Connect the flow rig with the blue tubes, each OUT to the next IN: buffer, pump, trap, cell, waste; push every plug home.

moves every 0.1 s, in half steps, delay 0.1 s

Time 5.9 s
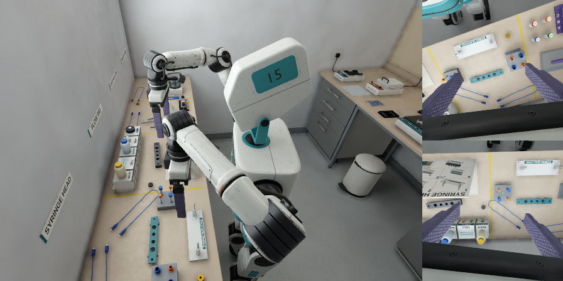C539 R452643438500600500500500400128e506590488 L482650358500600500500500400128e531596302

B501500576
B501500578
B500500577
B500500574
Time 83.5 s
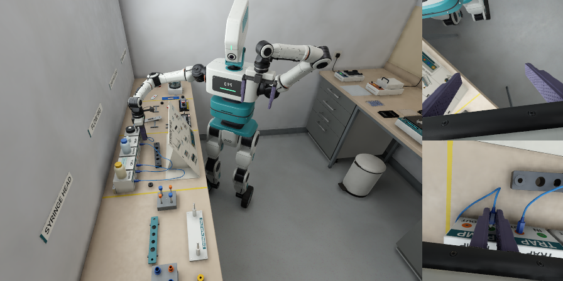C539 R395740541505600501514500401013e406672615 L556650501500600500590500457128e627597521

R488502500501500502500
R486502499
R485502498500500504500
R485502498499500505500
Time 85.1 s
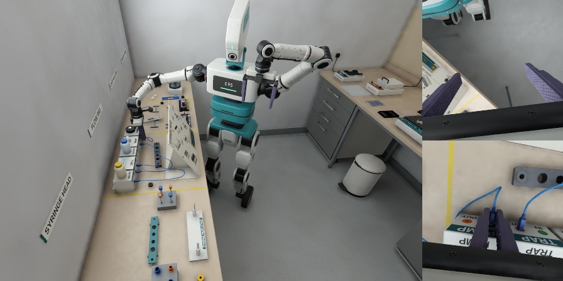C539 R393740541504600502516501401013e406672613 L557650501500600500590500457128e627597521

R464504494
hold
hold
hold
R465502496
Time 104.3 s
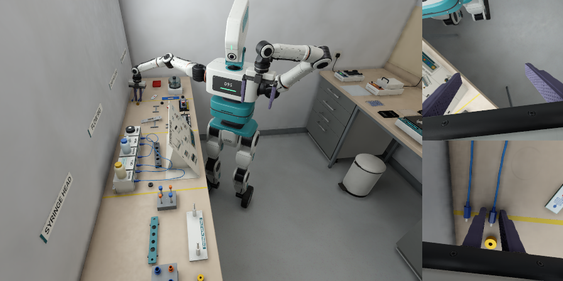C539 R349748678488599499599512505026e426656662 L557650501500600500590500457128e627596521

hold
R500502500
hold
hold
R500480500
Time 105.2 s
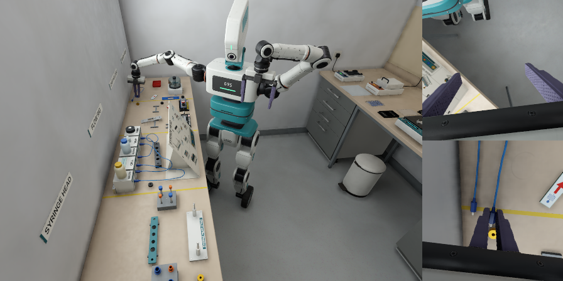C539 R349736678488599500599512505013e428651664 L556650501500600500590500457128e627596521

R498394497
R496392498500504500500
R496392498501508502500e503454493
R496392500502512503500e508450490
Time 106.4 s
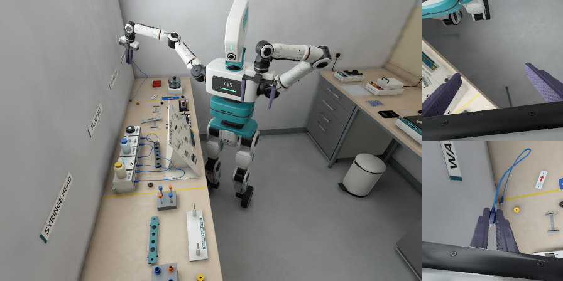C539 R345664678471595514592531477013e437621661 L556650501500600500590500457128e627597521

R494394490501518518500
R497402469499518514500
R501414443496518512500
R503438421493518511500
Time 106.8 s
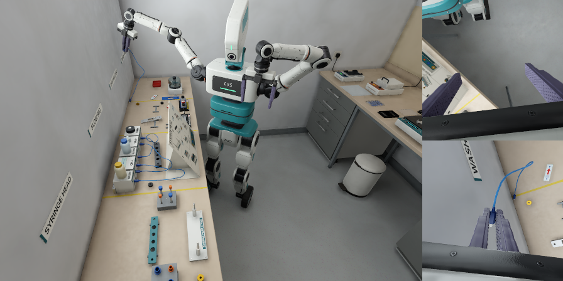C539 R344644674463591518585541466013e438611655 L556650501500600500590500457128e627597521

R507460404489516513500
R508474397490516518500e524496516
R507482395488516519500e509518527
R507492393485514518500e496526524
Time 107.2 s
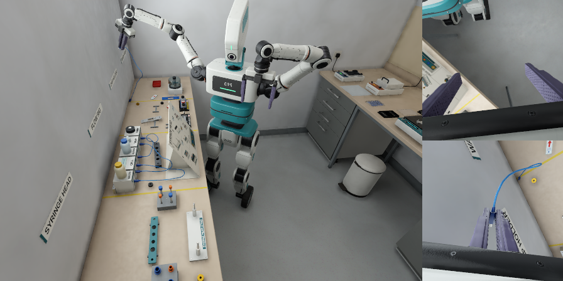C539 R346633651454587518573549451013e443606654 L556650501500600500590500457128e627597521

R510502393482514516500e495516510
R513516394480514510500e488516503
R515524402479514504500e477520500
R509520441487508501500
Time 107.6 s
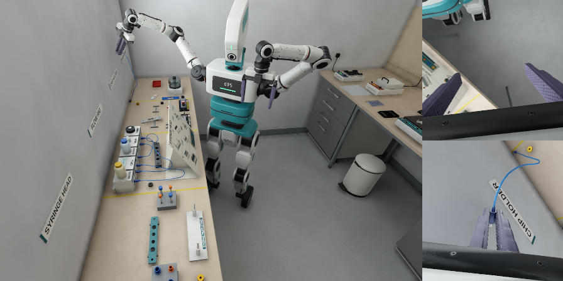C539 R348633631447584514562549439013e442610657 L556650501500600500590500457128e627597521

R503508482
hold
R500500500
hold
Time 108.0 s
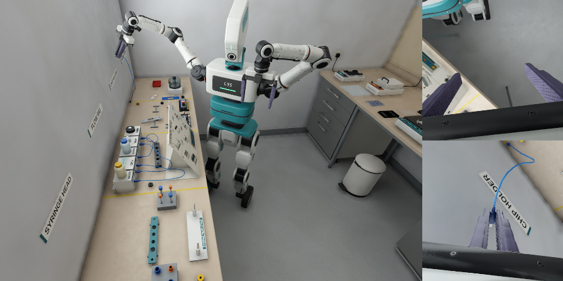C539 R350636623447584511560546434013e440611656 L556650501500600500590500457128e627596521

hold
hold
hold
R507522461491506501500
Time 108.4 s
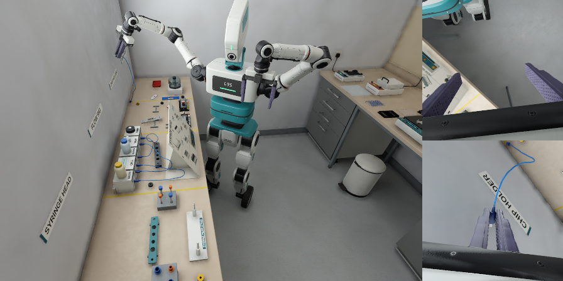C539 R349636623447584511560546434013e439611656 L556650501500600500590500457128e627597521

R515546421481512500500
R519558404478514499500
R522560405478514499500
R530558411478514499500
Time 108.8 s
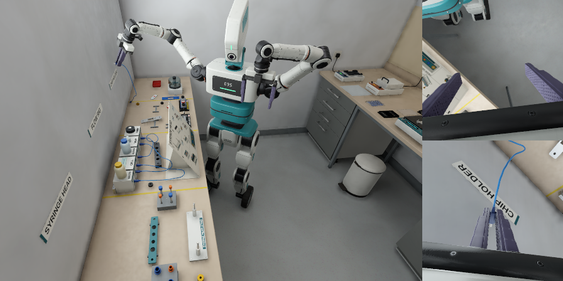C539 R352644609448585506554539426013e437613656 L556650501500600500590500457128e627597521

R540558415477512497500
R549558419476512496500e492508498
R558558425479514492500
R568556435481514488500
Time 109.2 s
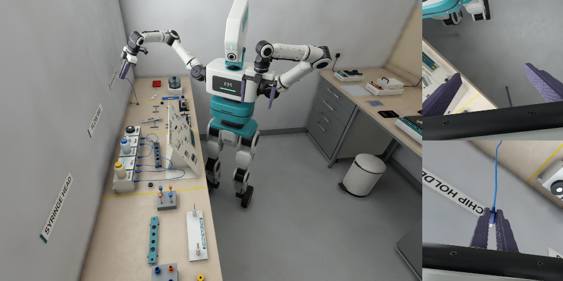C539 R362659588449586496545523414013e434615655 L556650501500600500590500457128e627597521

R575556438482514483500
R575558438485514479500
R570564439487516475500
R561570439488516477500e470506469
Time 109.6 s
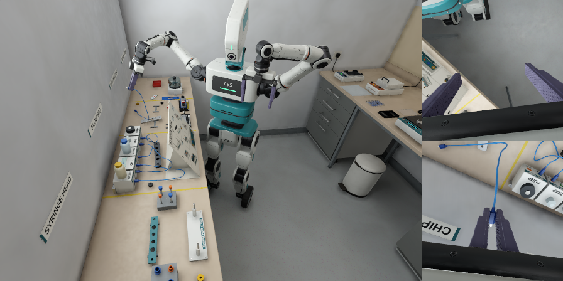C539 R378672574460591491537507407013e430616652 L556650501500600500590500457128e627597521

R552576438489516478500e467510464
R542582437492518479500e458518453
R532586441495518477500e454522444
R524592451501518474500e455524441
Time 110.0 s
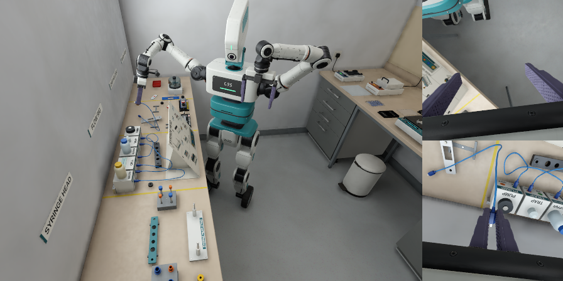C539 R389689561474596490524496403013e422619643 L556650501500600500590500457128e627597521

R518598461503516475500e460526438
R515604475508510474500e464526437
R512606486511504475500e470526439
R506606494509500483500
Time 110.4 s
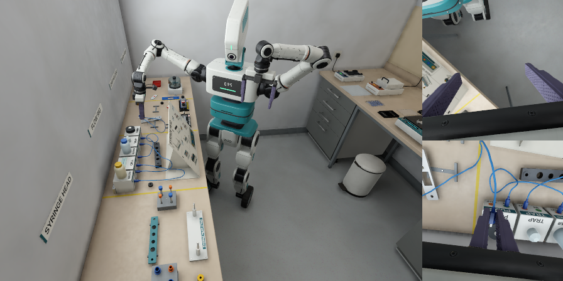C539 R393711553493600497513498401013e413623628 L556650501500600500590500457128e627597521

R502604499504498491500
R498594501
R498582501
R500558500500500500500
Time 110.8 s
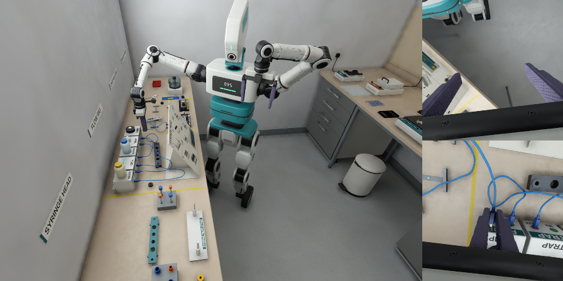C539 R394733553500600501514501401013e409630618 L556650501500600500590500457128e627597521

R499534498
R500514500
hold
R500500500
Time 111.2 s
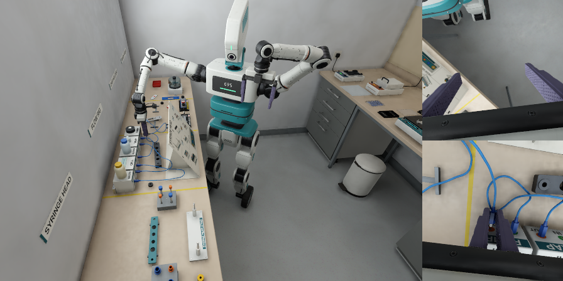C539 R394740553500600501514501401013e407632615 L556650501500600500590500457128e627597521

hold
hold
R498498501498500501500
R496496500
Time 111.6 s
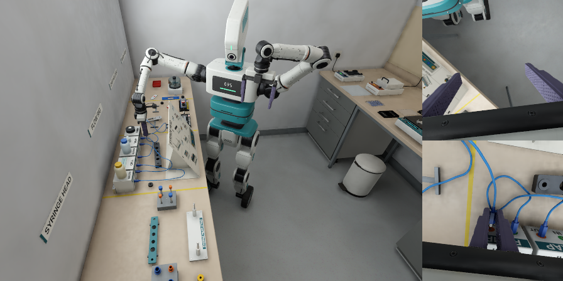C539 R394740553500600501514500401013e407632615 L556650501500600500590500457128e627597521

R493496500
R490498499
R490500499
R487500498
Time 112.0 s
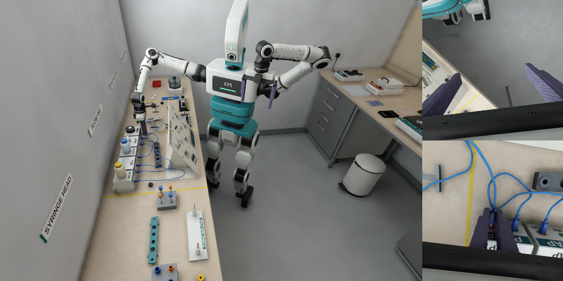C539 R393740553500600500514500401013e407632615 L556650501500600500590500457128e627597521

R485500498499500503500
R485500498499500505500
R485500498
R485500498
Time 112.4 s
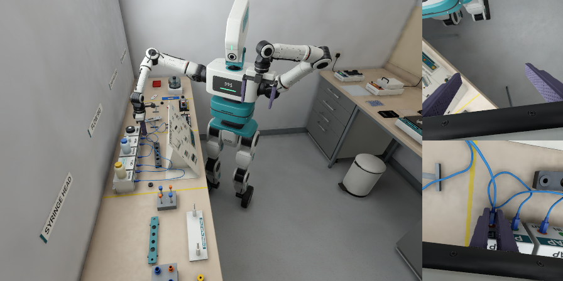C539 R392740553501600500514500401013e407633615 L557650501500600500590500457128e627597521

hold
hold
R479502496500500507500
R472502496
R466502495499500510500
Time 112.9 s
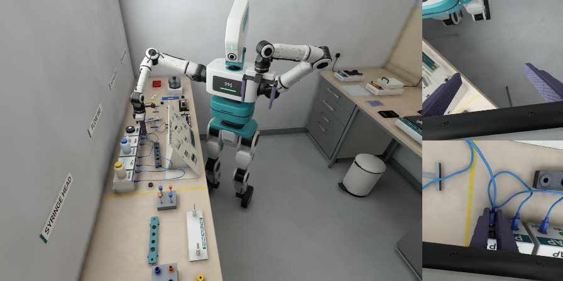C539 R392740553500600500514500401013e407633615 L557650501500600500590500457128e627597521

R464502494497500511500
R462502495497500511500
R465502493
R464502494
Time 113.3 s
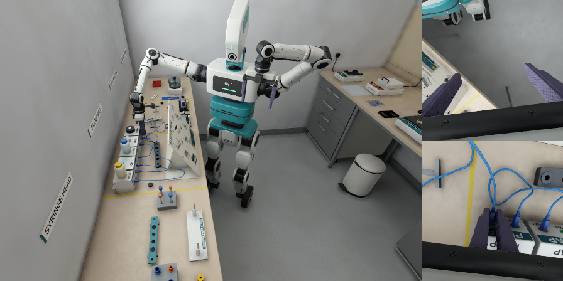C539 R391740553499600500515500401013e407633614 L557650501500600500590500457128e627597521

R464502494497500511500
hold
hold
R464502494498500513500
hold
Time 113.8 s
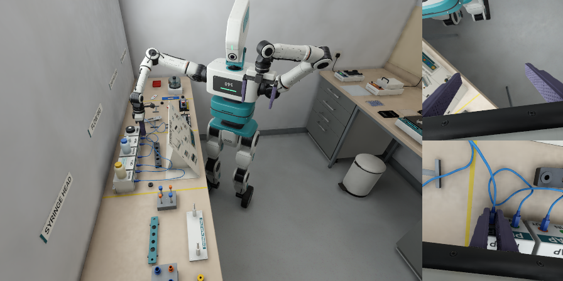C539 R391740553500600500514500401013e407633614 L557650501500600500590500457128e627597521

R474502495498500508500
R485500498499500505500
R495500499499500503500
R503500501500500500500
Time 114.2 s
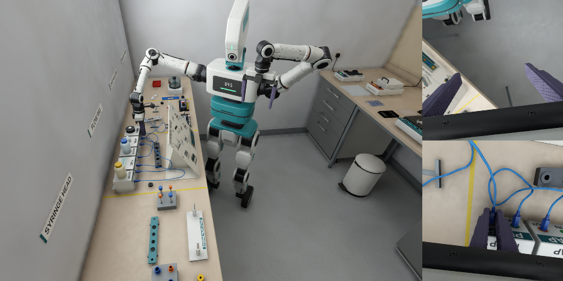C539 R391740553499600500514500401013e407633615 L557650501500600500590500457128e627597521

R503500501
hold
hold
R503500501500500500513
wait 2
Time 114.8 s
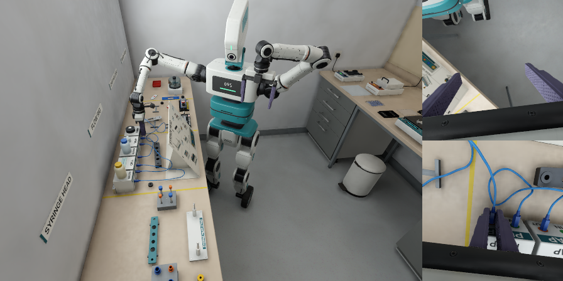C539 R391740553499600500514500401013e407633615 L556650501500600500590500457128e627597521

hold
hold
hold
R502486499
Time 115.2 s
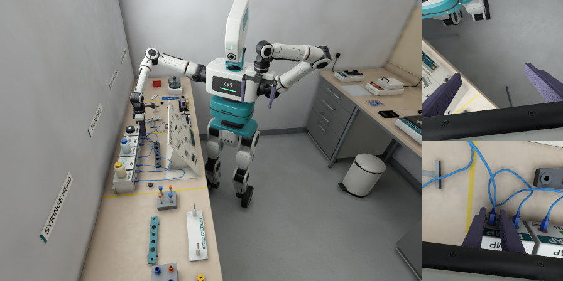C539 R391740553499600500514500401026e407633615 L556650501500600500590500457128e627597521

R504460500
R506442510500506500500
R507440531500518500500e513488553
R509456550500526500500e515498568
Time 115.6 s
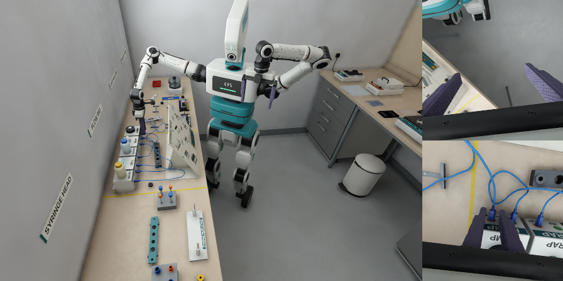C539 R392732554499600500512500401026e408631619 L556650501500600500590500457128e627597521

R513480567502532499500e520492567
R509496576502536499500e528474558
R497498579500536500500e535458546
R485496579502536499500
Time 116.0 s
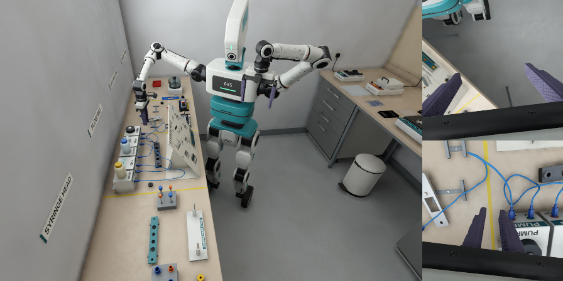C539 R394726567499600499489499401026e413628634 L556650501500600500590500457128e627596521

R475494578502536499500
R468494575502536499500
R464492571502536499500
R460492569500536500500
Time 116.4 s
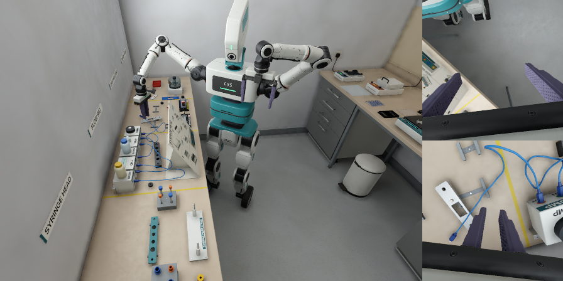C539 R389725584500600499462499407026e421619641 L556650501500600500590500457128e627597521

R460494569500536500500
R458494570502536499500
R457492568503534501500
R459492567501532502500
